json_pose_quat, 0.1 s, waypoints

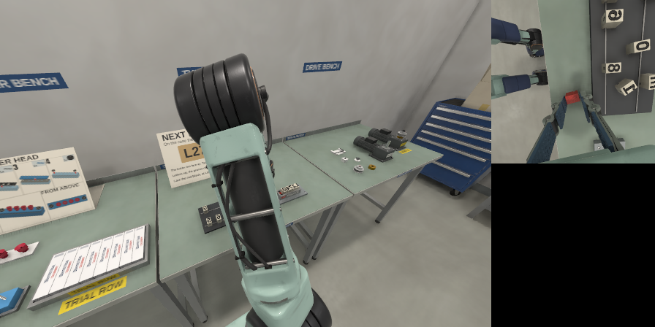R 363 -142 31, 1 0 -100, 99 15 1, 32. Base. Camera -2 96 633, 73 -37 -58, -45 -89 0
{"arm": {"position": [0.363, -0.142, 0.031], "rotation": [0.004, 0.651, 0.759, 0.004], "gripper": 0.032}, "base": [0.000, 0.000, 0.000]}

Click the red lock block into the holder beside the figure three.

{"arm": {"position": [0.363, -0.142, 0.035], "rotation": [0.004, 0.652, 0.758, 0.005], "gripper": 0.018}, "base": [0.000, -0.001, 0.000]}
